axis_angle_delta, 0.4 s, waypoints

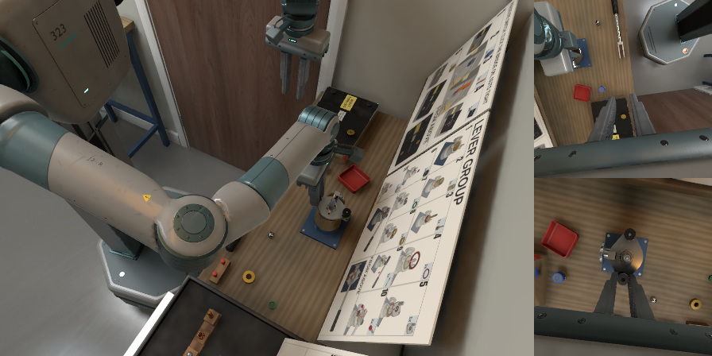R 652 -10 119, 12 -2 -99, -20 -98 0, 21. L 535 148 317, 0 0 -100, -98 21 0, 28. Base. Camera 661 -497 903, -16 54 -83, 96 29 0

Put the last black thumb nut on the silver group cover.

right position: 0.1 -0.1 -0.1; rotation: 0.21 0.98 -0.02 1.0; gripper: 3.6
left position: 0.0 0.0 0.0
base: 0.0 0.0 0.0
